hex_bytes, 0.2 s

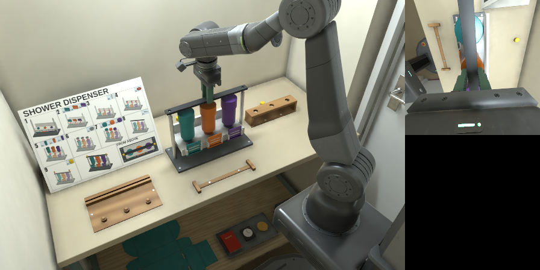R -4 665 928, 0 100 0, -45 0 89, 23. Base. Camera 907, -2 67 74, 100 3 0

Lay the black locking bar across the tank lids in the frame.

7FE802837800800800FFF800800800
